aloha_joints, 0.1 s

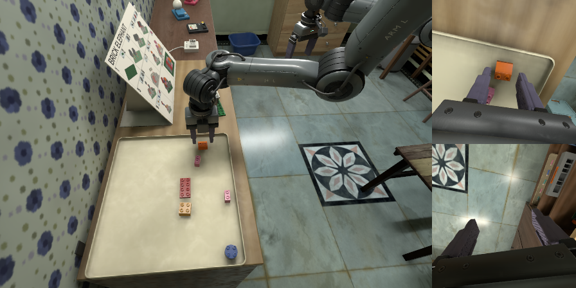R joints 15 -9 -31 78 7 -95 25, 463 7 127, 0 0 -100, 0 100 0, 94. L joints 9 -2 47 81 66 -82 48, 286 527 49, 0 -1 -100, -35 -94 1, 45. Torso joints 657. Base. Camera -139 708 609, 54 -29 -79, -45 -89 3
[0.161, -0.033, 0.820, 1.421, 1.144, -1.426, 0.833, 0.48, 0.263, -0.151, -0.546, 1.356, 0.120, -1.659, 0.445, 1.00, 0.657, 0.000, 0.000, 0.000]

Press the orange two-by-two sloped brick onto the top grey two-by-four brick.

[0.160, -0.031, 0.816, 1.421, 1.145, -1.426, 0.832, 0.48, 0.263, -0.151, -0.546, 1.356, 0.120, -1.659, 0.445, 1.00, 0.657, 0.000, 0.000, 0.000]
